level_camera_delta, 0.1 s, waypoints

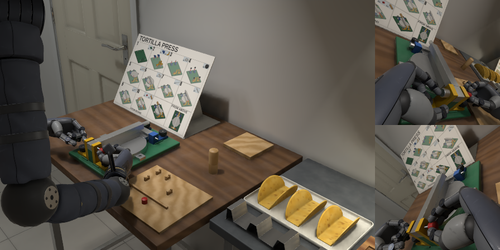R -242 623 1043, -71 14 69, 70 1 71, 7, tips 15 34 124, 24 54 125, 7 58 125, -10 43 56, -22 42 51. L -335 624 1111, 67 31 -67, -71 0 -71, 9, tips 16 -29 124, 15 -64 125, 7 -43 74, -10 -40 66, -21 -39 60. Base. Camera 699, 0 46 89, 100 0 0

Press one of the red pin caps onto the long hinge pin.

R495500505502500500493t501512496i498496498m500493497r500499500l501500500 L503501497501500501499t500499500i500500500m500500499r500500500l500500500
